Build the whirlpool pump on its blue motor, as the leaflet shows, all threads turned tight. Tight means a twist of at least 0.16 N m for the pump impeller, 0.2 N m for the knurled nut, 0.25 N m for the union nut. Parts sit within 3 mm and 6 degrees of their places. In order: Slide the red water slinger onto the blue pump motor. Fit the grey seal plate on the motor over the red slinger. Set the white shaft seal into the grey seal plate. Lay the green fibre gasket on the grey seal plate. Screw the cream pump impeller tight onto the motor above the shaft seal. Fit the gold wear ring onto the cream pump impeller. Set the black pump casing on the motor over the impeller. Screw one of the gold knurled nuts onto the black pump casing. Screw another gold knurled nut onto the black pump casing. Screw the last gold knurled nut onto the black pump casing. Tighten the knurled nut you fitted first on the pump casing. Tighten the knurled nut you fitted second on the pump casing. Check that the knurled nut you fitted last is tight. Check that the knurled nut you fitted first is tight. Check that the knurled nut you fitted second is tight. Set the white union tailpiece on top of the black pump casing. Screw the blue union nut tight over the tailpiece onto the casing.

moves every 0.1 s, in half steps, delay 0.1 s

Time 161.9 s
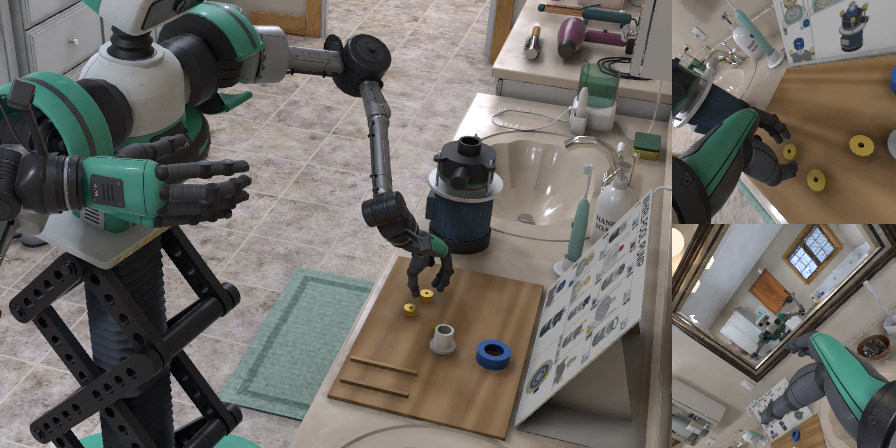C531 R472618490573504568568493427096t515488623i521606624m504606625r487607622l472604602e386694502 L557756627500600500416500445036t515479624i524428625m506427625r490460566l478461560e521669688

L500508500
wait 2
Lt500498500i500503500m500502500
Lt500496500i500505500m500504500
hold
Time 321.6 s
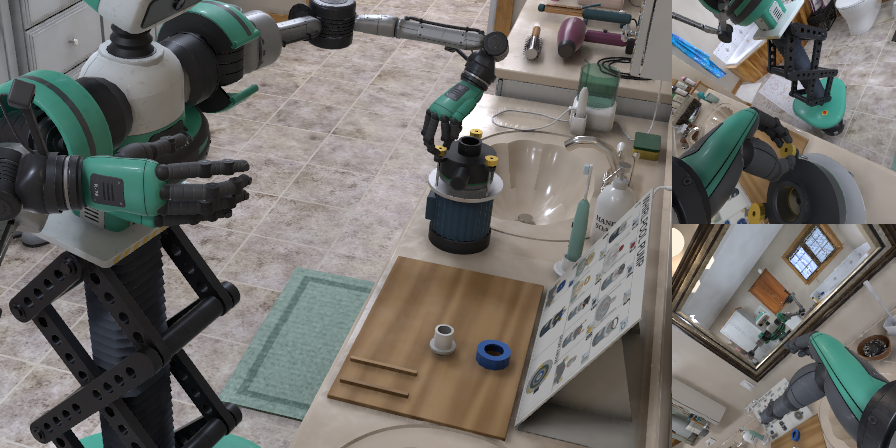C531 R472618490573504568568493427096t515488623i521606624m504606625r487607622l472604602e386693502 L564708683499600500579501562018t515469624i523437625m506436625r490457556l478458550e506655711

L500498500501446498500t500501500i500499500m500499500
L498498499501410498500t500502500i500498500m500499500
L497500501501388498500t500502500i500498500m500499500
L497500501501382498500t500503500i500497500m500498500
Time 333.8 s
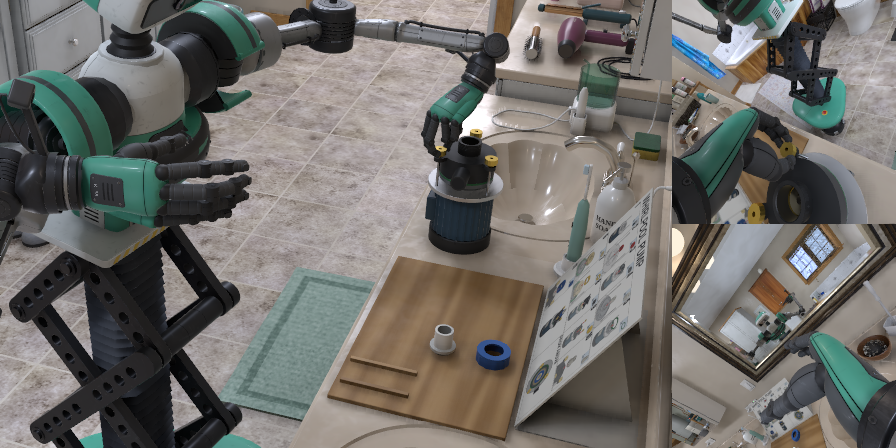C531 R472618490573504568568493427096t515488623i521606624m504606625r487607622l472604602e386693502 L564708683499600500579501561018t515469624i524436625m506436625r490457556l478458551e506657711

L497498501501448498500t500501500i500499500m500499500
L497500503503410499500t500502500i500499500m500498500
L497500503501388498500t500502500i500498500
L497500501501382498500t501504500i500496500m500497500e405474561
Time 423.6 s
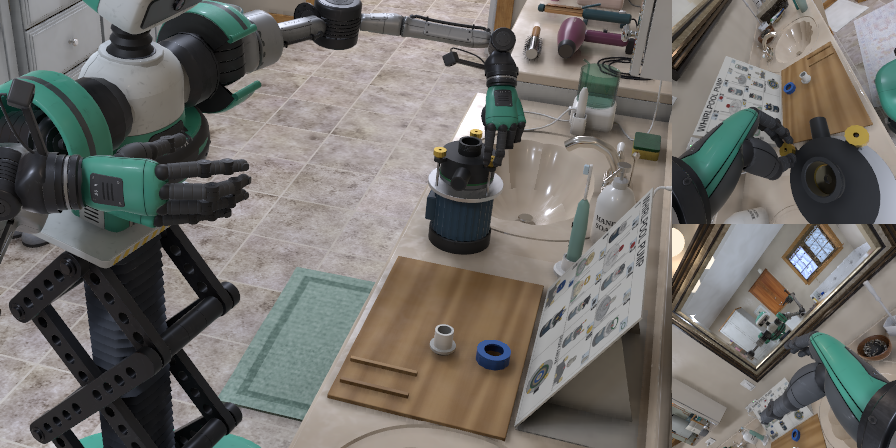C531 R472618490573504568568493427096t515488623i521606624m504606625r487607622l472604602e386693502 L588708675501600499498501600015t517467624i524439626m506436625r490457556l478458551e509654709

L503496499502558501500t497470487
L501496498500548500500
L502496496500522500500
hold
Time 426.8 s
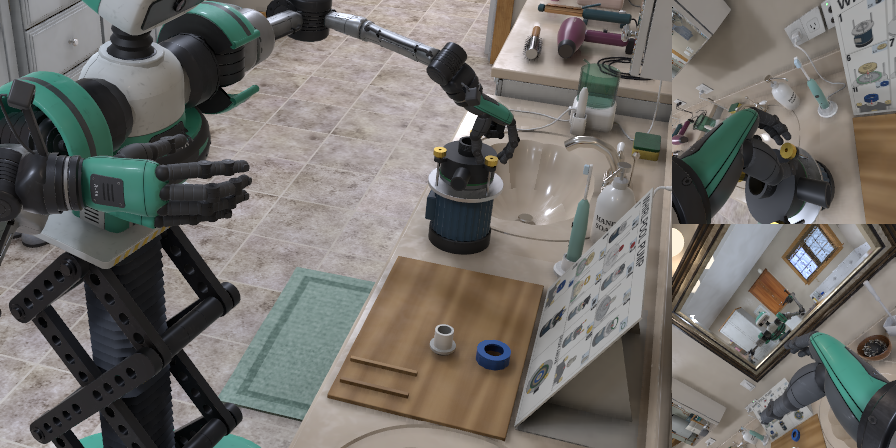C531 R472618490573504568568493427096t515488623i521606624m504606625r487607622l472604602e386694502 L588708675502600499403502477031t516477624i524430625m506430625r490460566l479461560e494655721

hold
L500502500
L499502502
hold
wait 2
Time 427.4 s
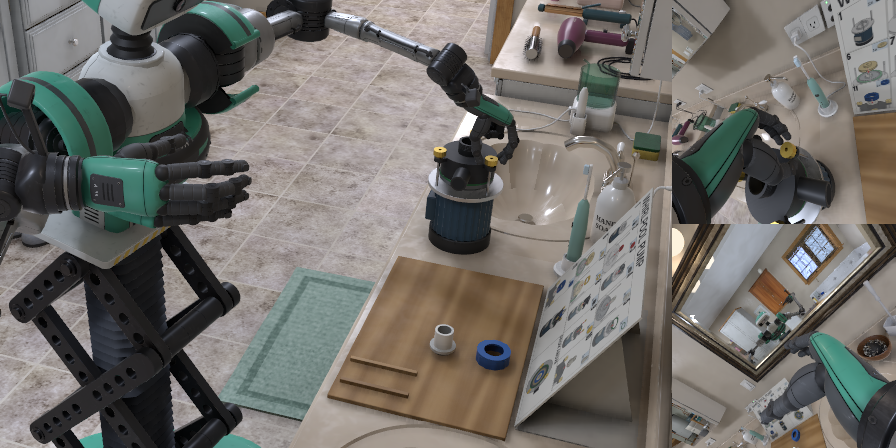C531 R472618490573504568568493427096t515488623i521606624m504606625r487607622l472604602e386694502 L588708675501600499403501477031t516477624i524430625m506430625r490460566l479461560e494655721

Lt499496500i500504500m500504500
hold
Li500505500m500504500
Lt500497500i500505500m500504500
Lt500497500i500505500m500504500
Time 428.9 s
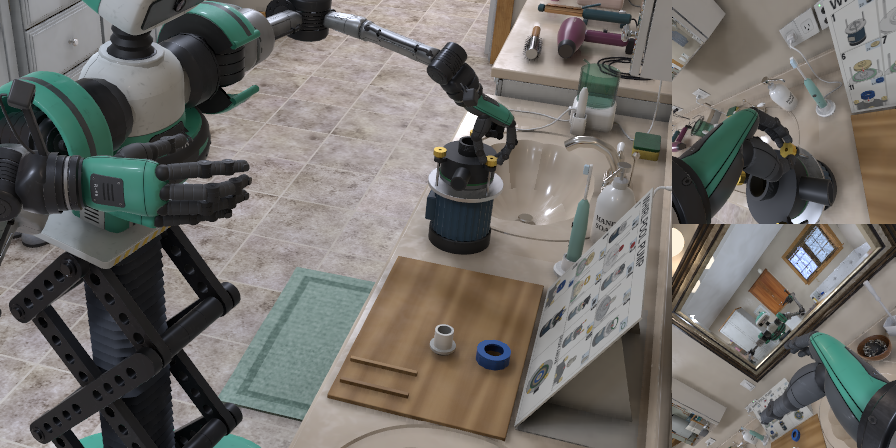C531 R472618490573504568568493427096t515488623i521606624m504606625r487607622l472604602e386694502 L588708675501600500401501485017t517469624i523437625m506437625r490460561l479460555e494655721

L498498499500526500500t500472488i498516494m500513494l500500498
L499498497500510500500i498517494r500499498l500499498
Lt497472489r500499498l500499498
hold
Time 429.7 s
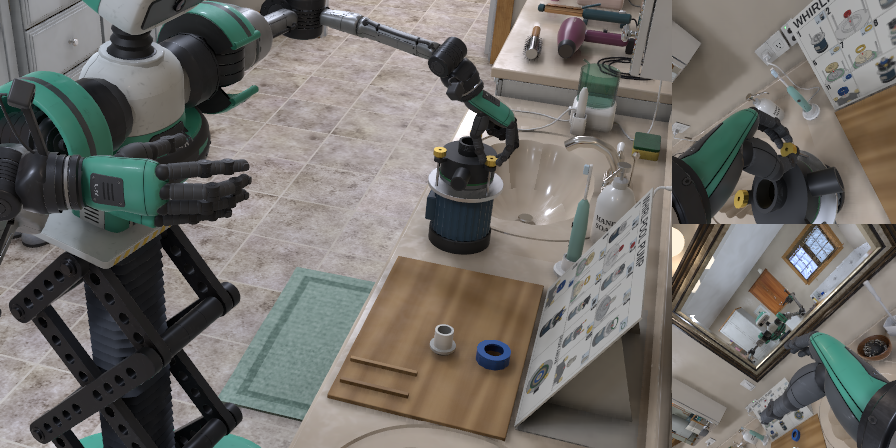C531 R472618490573504568568493427096t515488623i521606624m504606625r487607622l472604602e386693502 L588708675501600500402501522016t519468624i524437625m506438624r490458556l478459551e490655723

L499498497500512500500t495472488r500499500
hold
hold
L499500497499534502500
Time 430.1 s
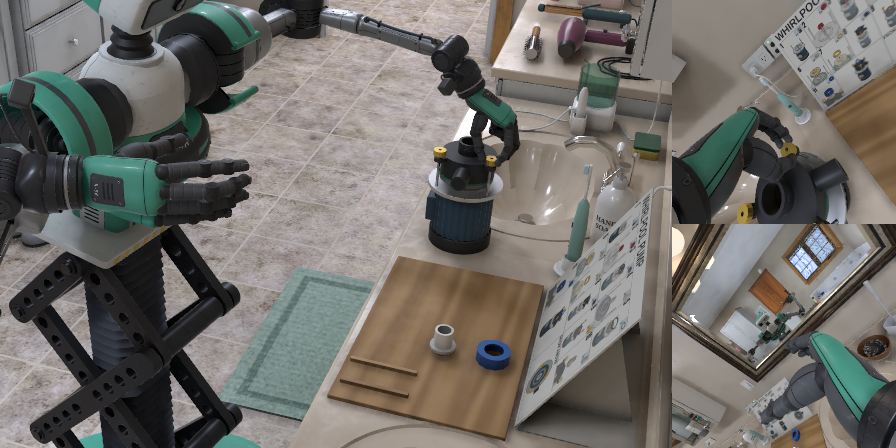C531 R472618490573504568568493427096t515488623i521606624m504606625r487607622l472604602e386694502 L588708675501600500405501530016t519468624i524437625m506438624r490457556l478458551e490655723

L499500497499562502500t494472488
L499500497500552500500
hold
L499500497500506500500
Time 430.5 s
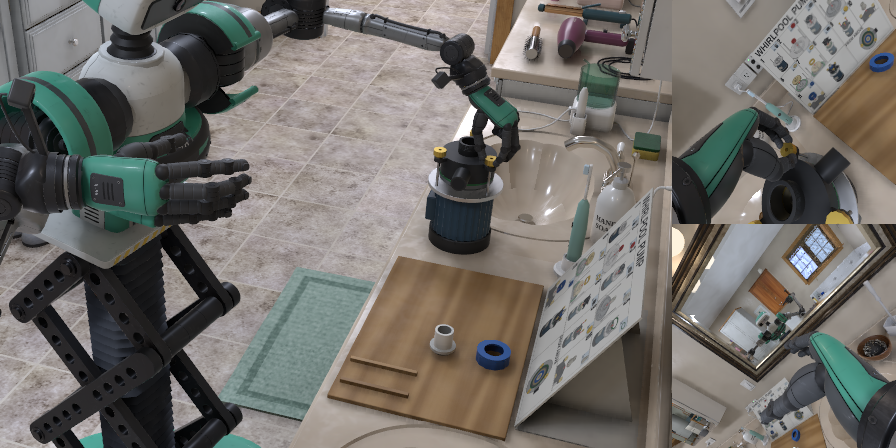C531 R472618490573504568568493427096t515488623i521606624m504606625r487607622l472604602e386694502 L588708675501600500417501555016t518468624i524437625m506438624r490457556l478458551e492655722

hold
Lt493472488m500512495
L499500497500506500500
L499500497502534501500
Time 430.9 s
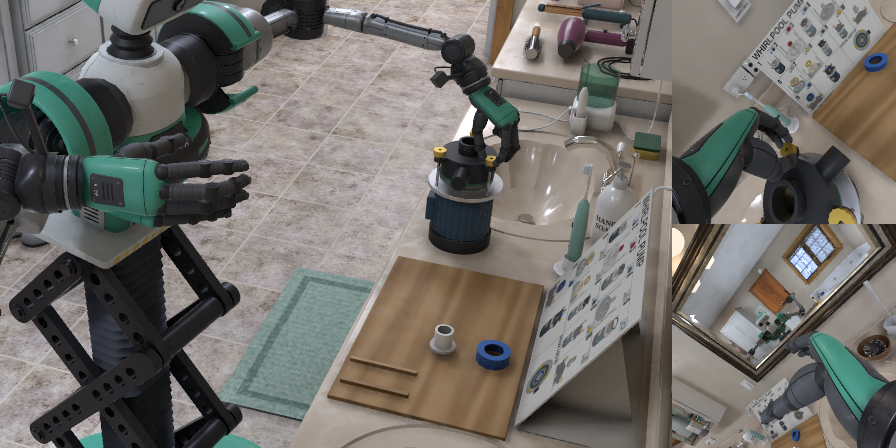C531 R472618490573504568568493427096t515488623i521606624m504606625r487607622l472604602e386694502 L588708675501600499418501557016t518468624i524437625m506438624r490457556l478458551e492655722

L499500497502560501500
L499500497500550500500t493472488
hold
hold
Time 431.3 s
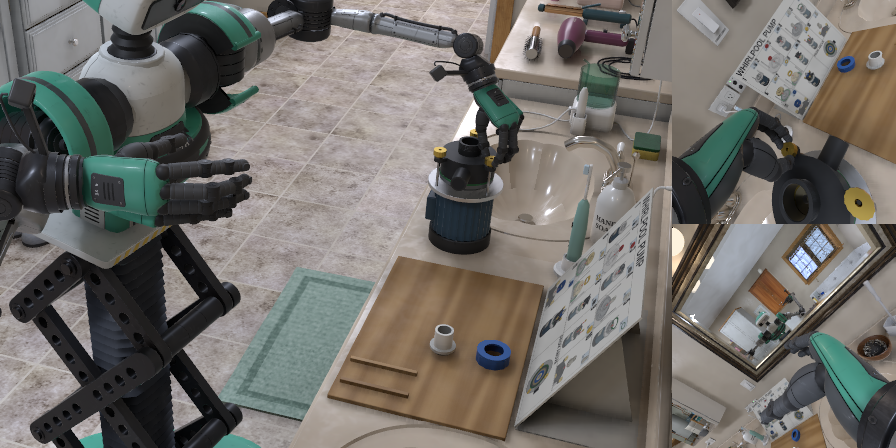C531 R472618490573504568568493427096t515488623i521606624m504606625r487607622l472604602e386694502 L589708676501600500436501577016t513469624i524437626m506439624r490457556l478458551e495655720

hold
L495500496501514503500
L495500496501524503500
L495500496501522503500t499473488m500510495
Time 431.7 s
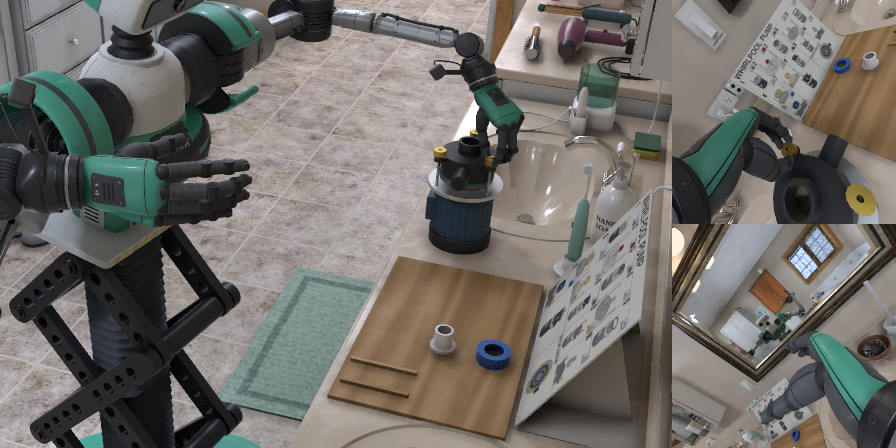C531 R472618490573504568568493427096t515488623i521606624m504606625r487607622l472604602e386693502 L589708676501600499441501581016t513468623i524436626m506439624r490457556l478458551e497655719

hold
hold
hold
L495500498502518501500
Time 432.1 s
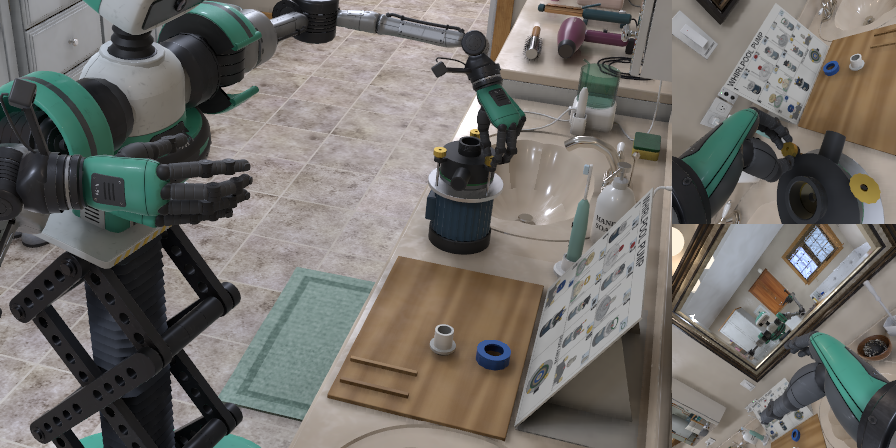C531 R472618490573504568568493427096t515488623i521606624m504606625r487607622l472604602e386694502 L589708676501600499446501584016t513469623i524436626m506439624r490457556l478458551e497655719

L495498498502532501500
L495498496502526501500
hold
L493498497
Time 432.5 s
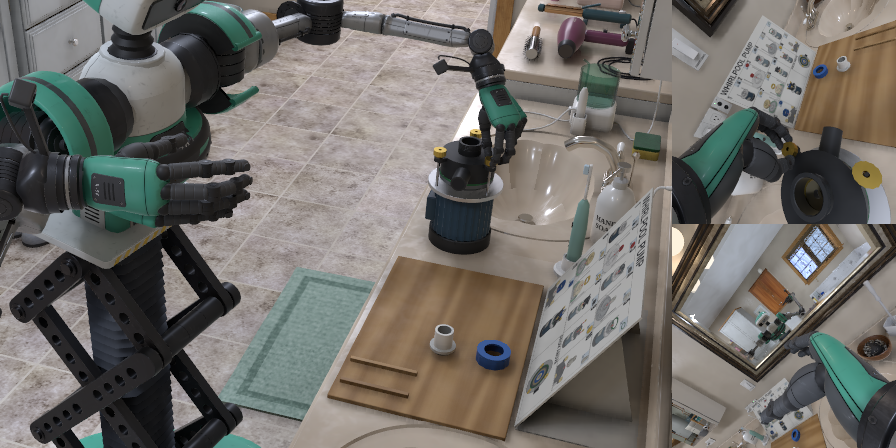C531 R473618490573504568568493427096t515488623i521606624m504606625r487607622l472604602e386694502 L589708676501600500458501591016t514469623i524436626m506440624r490457556l478458551e500655717

L493498497499504502500
Lt499472489i497519493m500509496
hold
L493498497502500501500t499479492i498514495m500507497
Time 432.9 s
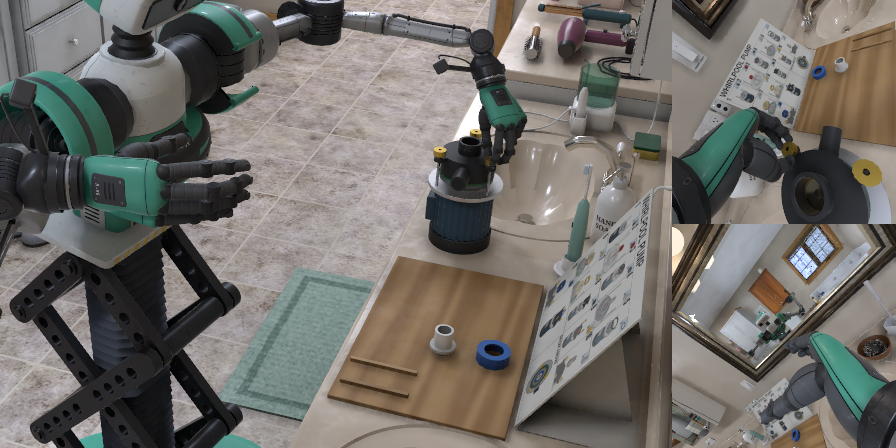C531 R473618490573504568568493427096t515488623i521606624m504606625r487607622l472604602e386693502 L589708676501600499459502591015t514469623i524436626m505440624r490457556l478458551e500655717

L495500496502496501500t499493498i499505499m501502499
L495500496502490501500t500501500i500499500m501500500
L495500496502480501500t500501500i499498500m501498500
L495500498501474503500t500501500i500497500m500498500
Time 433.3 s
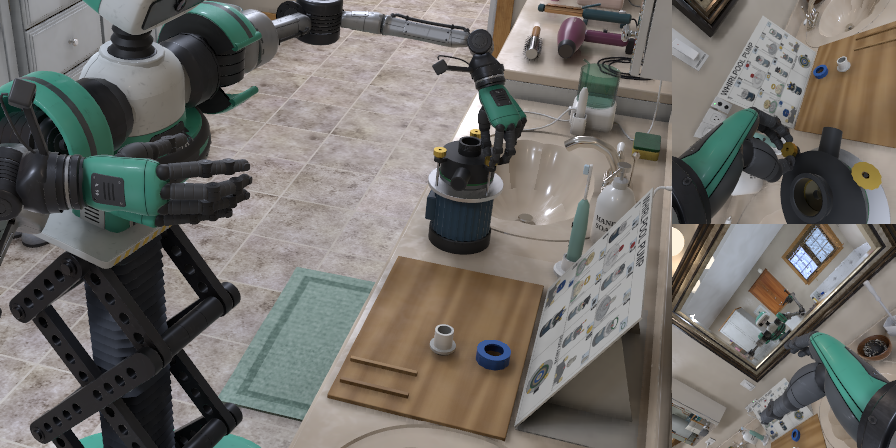C531 R472618490573504568568493427096t515488623i521606624m504606625r487607622l472604602e386693502 L589708675502600499456501590018t514470624i525436626m505439624r490457556l478458551e499655717

L496500500499482502500t501501500i500497500m500497500
L498500499500492500500t501504500i500494500m500494500r500501501l500501501
Lt502505500i500496500m501493500r500502504
L499500502t501504500r500501503l501502505
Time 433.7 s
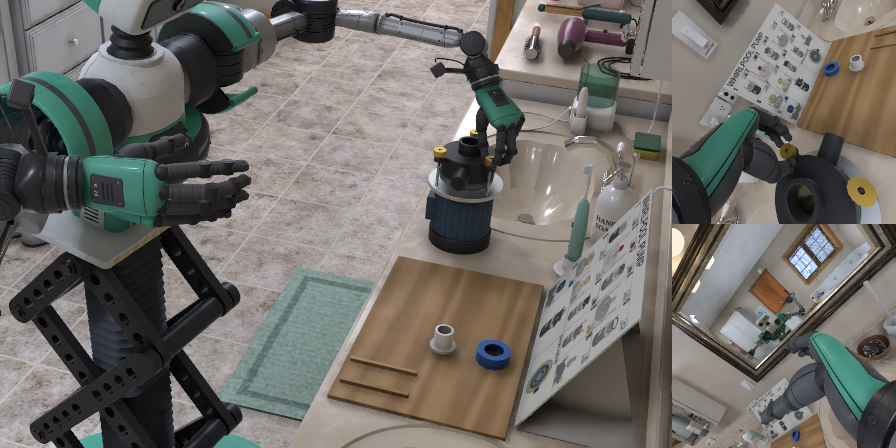C531 R472618490573504568568493427096t515488623i521606624m504606625r487607622l472604602e386694502 L588708675501600499445501584027t514474624i524431626m505434625r490458557l478459551e497655719

Lt501497501i499505500m501502501r500501509l501502508
Li499506500r500501507l501501507
Lt500495500i500507499m500504500
Lt500494500i500506500m500505500
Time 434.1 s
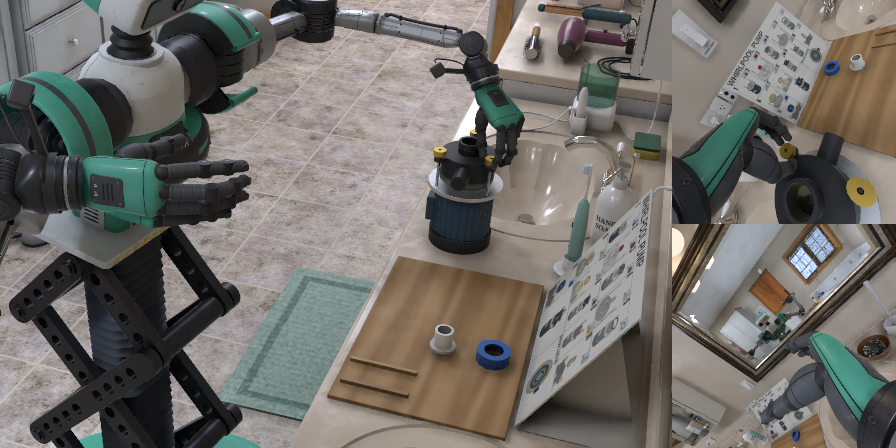C531 R472618490573504568568493427096t515488623i521606624m504606625r487607622l472604602e386694502 L588708675501600500445501584024t515473625i524435626m507433626r490460565l479461559e497655719

L500498500t500495500i500506500m500505500
Lt500499500i500501500m500501500
Lt501488496i499505498m499505497r500500499l500500499
Lt502476490i498511495m499511494r500500497l500500497
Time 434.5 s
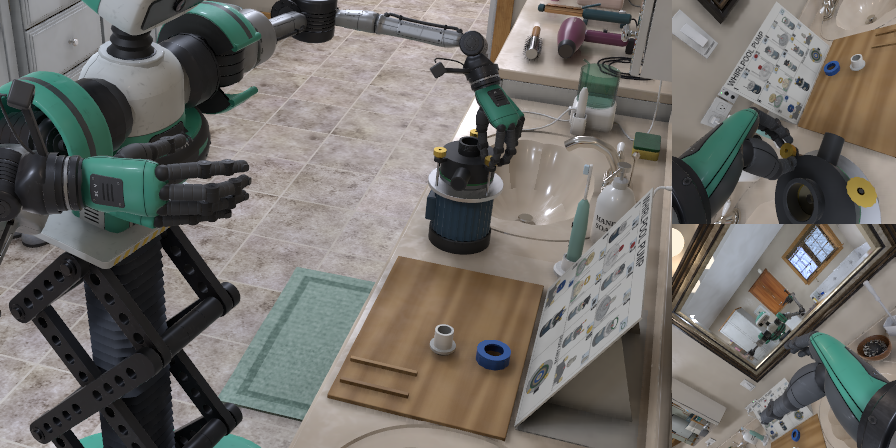C531 R472618490573504568568493427096t515488623i521606624m504606625r487607622l472604602e386694502 L588708675501600500445501584020t515472625i524438626m507435626r490460566l479461560e497655719

L500500500500502500500t503468486i497515494m499515493l501500497
L500498500500508500500r500500497
L500496500498518499500i497515495m500515494r500500497l501499498
L499498502500534500500l501500498
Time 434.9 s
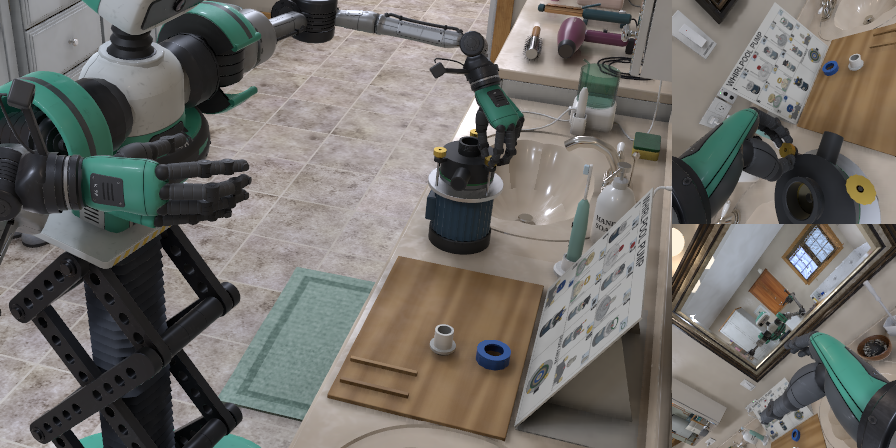C531 R472618490573504568568493427096t515488623i521606624m504606625r487607622l472604602e386694502 L588708675501600500448501586016t515468624i524438625m505436625r490460563l479461556e498655718

L500498500500546500500t503471488i497516494r500500497l500500498
L500498500500534500500r500500497l500500498
L498498499500516500500
Lt497471487m500513494r500499497l500499498
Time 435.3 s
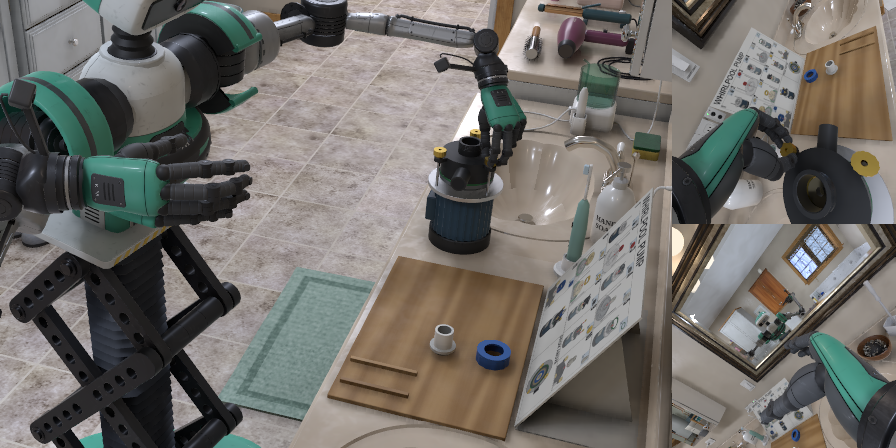C531 R472618490573504568568493427096t515488623i521606624m504606625r487607622l472604602e386693502 L588708675501600499469501595016t519468624i523438625m506438625r490460560l479461554e502655715

hold
L497498501500504500500
L497498501500526500500t496471488r500499499l500499499
L497498501502544501500e538496469
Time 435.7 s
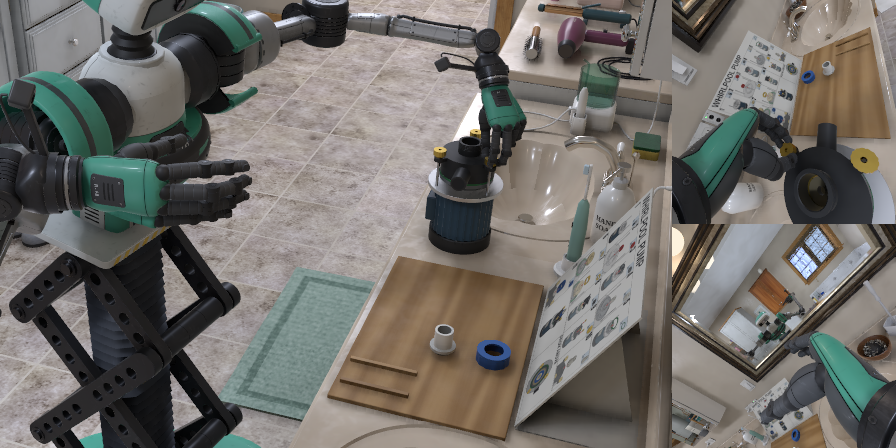C531 R472618490573504568568493427096t515488623i521606624m504606625r487607622l472604602e386693502 L588708675501600499472501596016t519468624i523438625m506437625r490459557l479460552e503655715

L498498499502538501500
L500496500t495472488r499499499l500499499
hold
Lt492472488r499498499
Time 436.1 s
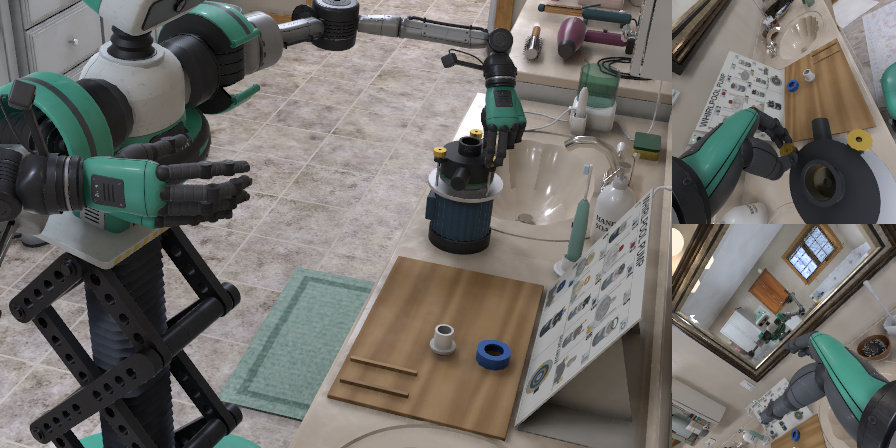C531 R472618489573504568568493427096t515488623i521606624m504606625r487607622l472604602e386694502 L588708675501600499493501600014t521467624i522438625m506438625r490458556l478458551e508655710

Lt494479492i499513496m500510496r500499500
Lt497493498i500504499m500504499r501500500
Lt500501500i500499500m500499500r500501500
Lt500501500m500499500r500501500
Lt499502500i499498500m500498500
Lt499502500i500498500m500498500
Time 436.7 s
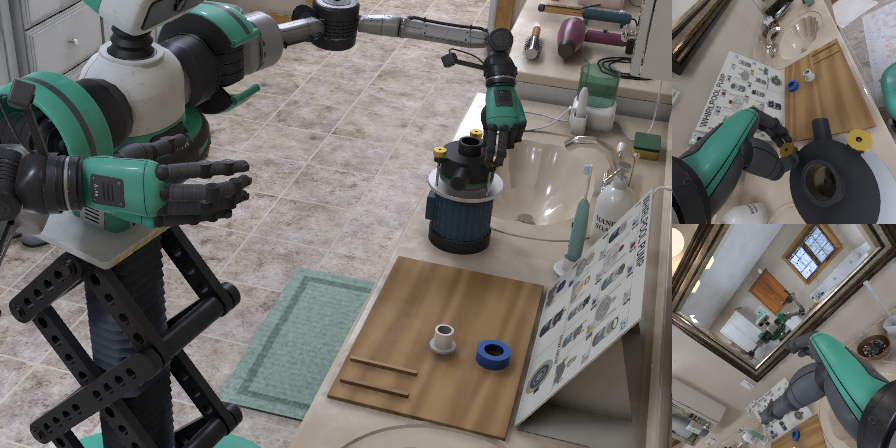C531 R472618490573504568568493427096t515488623i521606624m504606625r487607622l472604602e386694502 L588708675501600499493501600018t521469624i523436626m506436625r490458556l478458551e508655710

Lt498506500i500495500m500495500r500500502l500501501
Lt497507500i501494499m500492499r500501504l500501503
Lt496506500i501495500m500495500l501502506
Lt496503500r500501506l501501504
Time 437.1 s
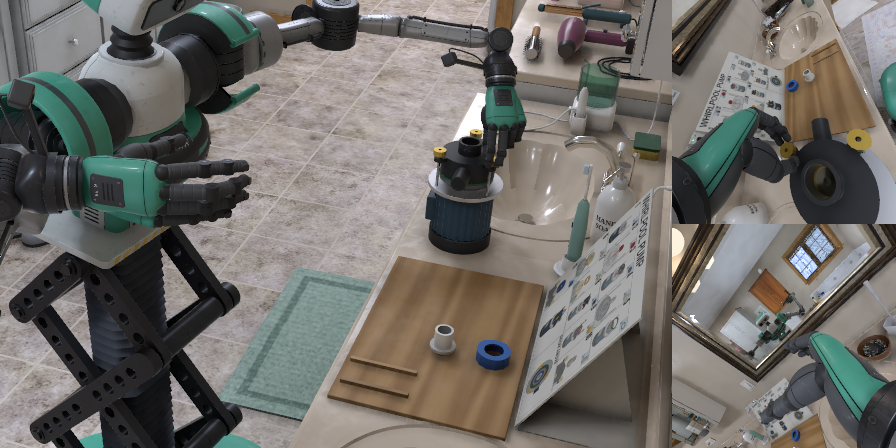C531 R472618490573504568568493427096t515488623i521606624m504606625r487607622l472604602e386694502 L588708675501600499494501600028t519474624i523432625m506431625r490458558l478459552e508655710

hold
Lr500500504l500500502
Lr500500502
Lr500500502
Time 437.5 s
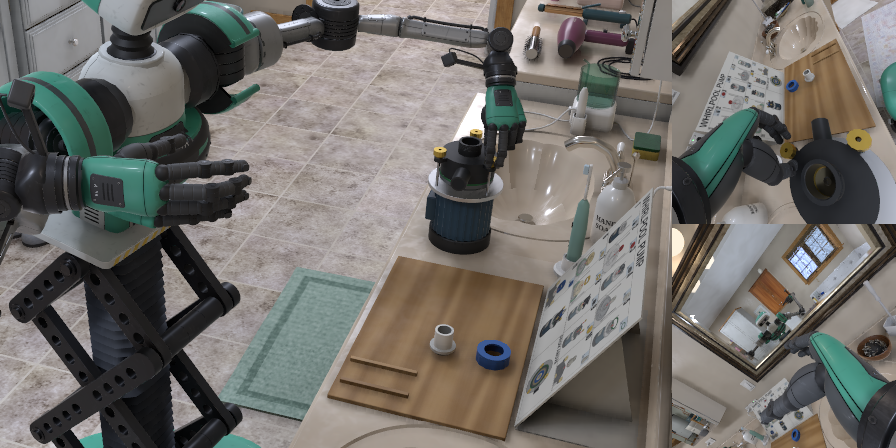C531 R472618490573504568568493427096t515488623i521606624m504606625r487607622l472604602e386694502 L588708675501600499494501600034t516477624i523429626m506428625r490459564l478460557e508655710

Lr500500502l500500502
L500498500t499501500
L500484500
L497468501l501501501
L482454505500498500500
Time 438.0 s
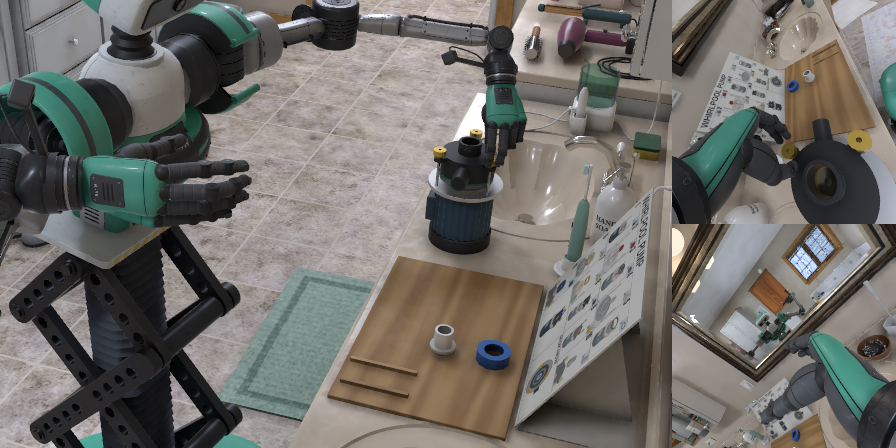C531 R472618490573504568568493427096t515488623i521606624m504606625r487607622l472604602e386694502 L588705675501600499494501600035t515478624i523429626m506428625r490459566l478460559e508655710

L464450513500496500500
L436462522500494500500
L413482529500492500500
L405498532499492502500
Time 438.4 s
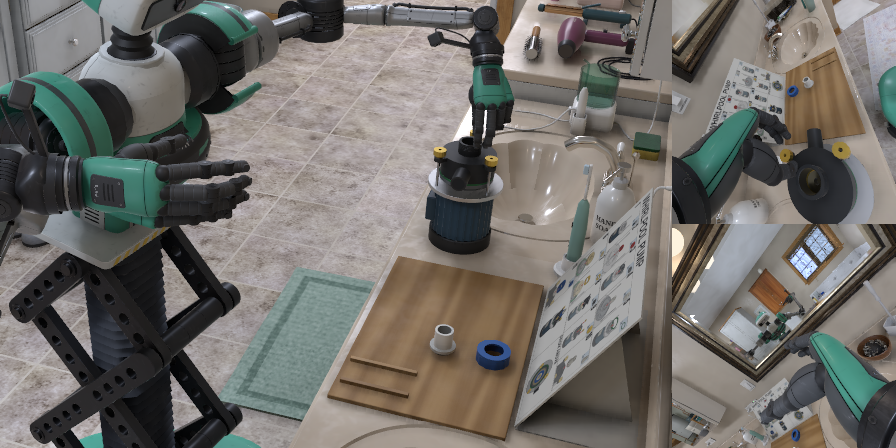C531 R472618490573504568568493427096t515488623i521606624m504606625r487607622l472604602e386694502 L576698679502600500490500599035t515478624i524429626m506428625r490460566l479461560e496654720

L411508529497492501500
L442522518
L471530507499498502500
L493524501
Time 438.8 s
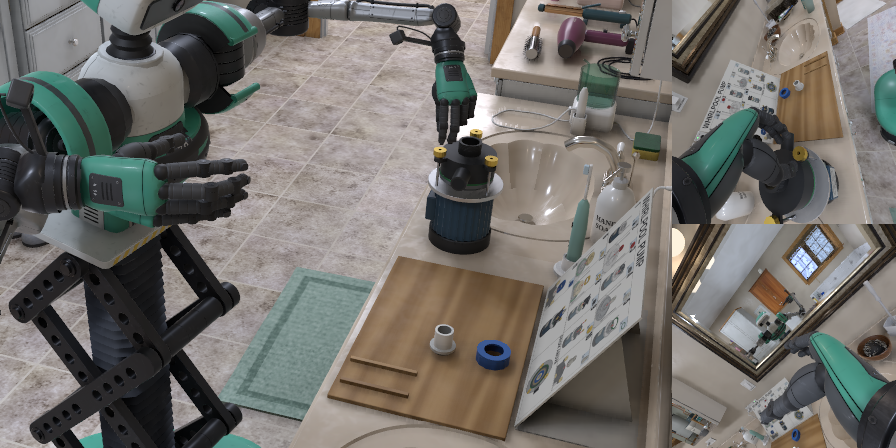C531 R472618490573504568568493427096t515488623i521606624m504606625r487607622l472604602e386694502 L564701683502600499486501599035t515478624i524429626m506428625r490460566l479461560e483655727

hold
hold
hold
hold
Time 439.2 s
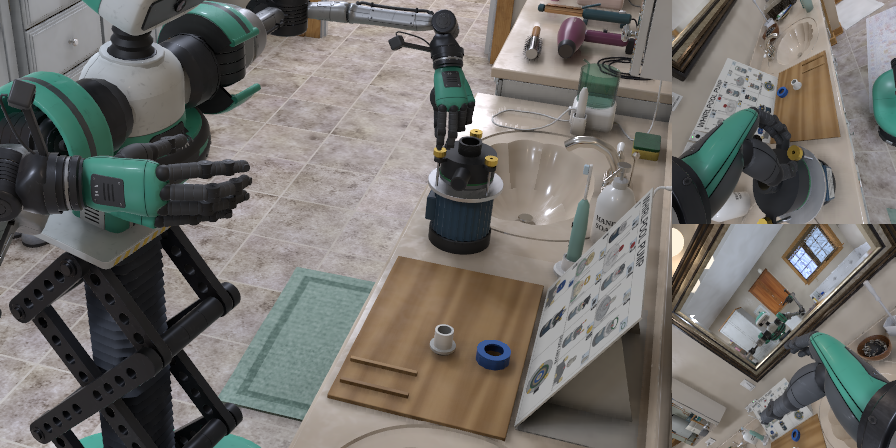C531 R472618490573504568568493427096t515488623i521606624m504606625r487607622l472604602e386694502 L564703683501600499486501599035t515478624i524429626m506428625r490460566l479461560e483655727

hold
hold
L500498500
L500498500
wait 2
L500512500
L500524500
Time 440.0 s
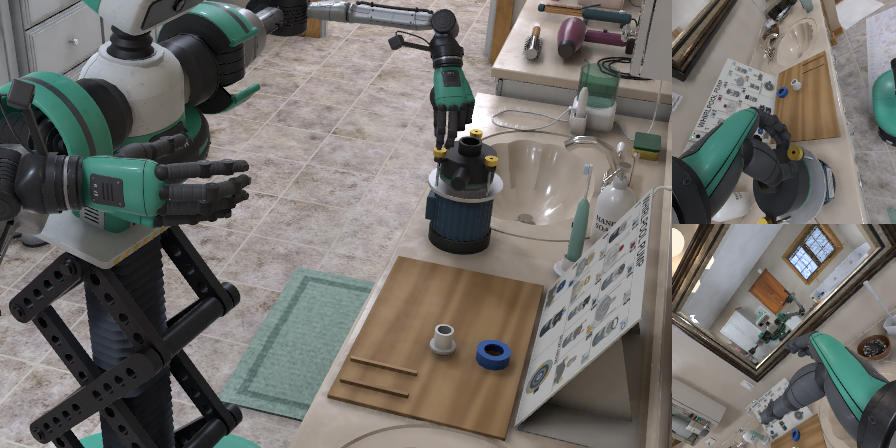C531 R472618490573504568568493427096t515488623i521606624m504606625r487607622l472604602e386694502 L564703683501600499486501599035t515478624i524429626m506428625r490460566l479461560e483655727

L499528502
L499524502
hold
L498504499
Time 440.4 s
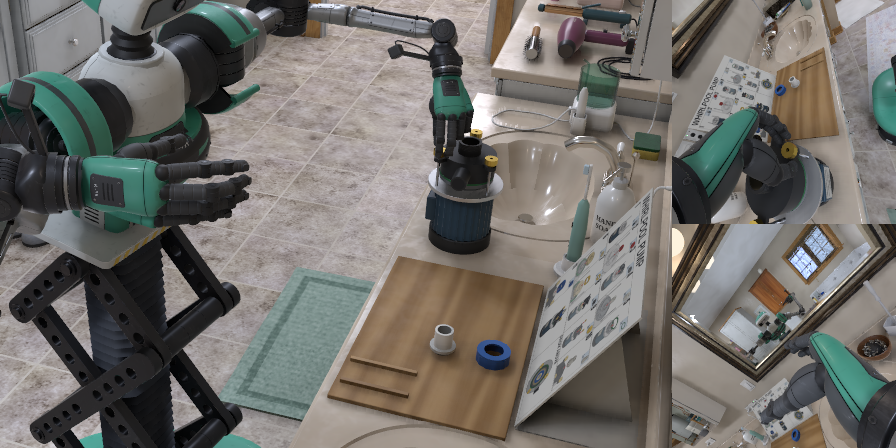C531 R472618490573504568568493427096t515488623i521606624m504606625r487607622l472604602e386694502 L564708684501600499486501599035t515478624i524429626m506428625r490460566l479461560e483655727

hold
hold
Lt500498500i500504500m500503500
Lt500496500i500506500m500505500
Lt500496500i500506500m500505500
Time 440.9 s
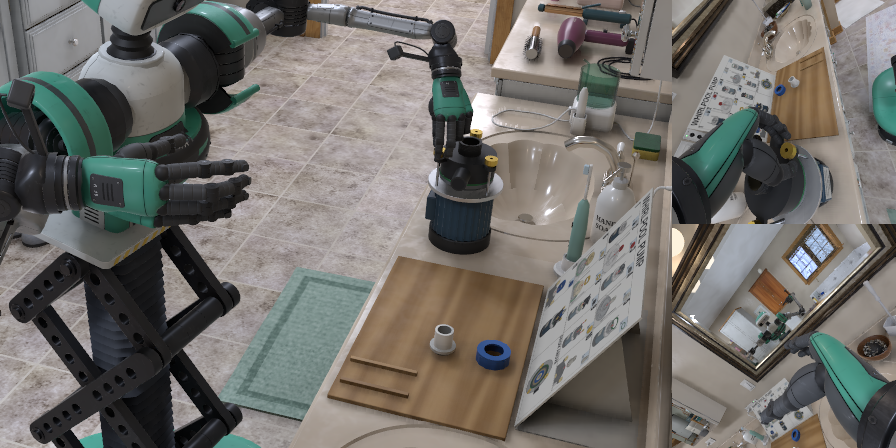C531 R472618490573504568568493427096t515488623i521606624m504606625r487607622l472604602e386694502 L563708683501600499486501599034t515478624i524429626m506429625r490460566l479461560e483655727

Lt500496500i500506500m500505500
Lt500497500i500506500m500505500
Lt500497500i500506500m500505500
Lt500496500i500501499m500500499
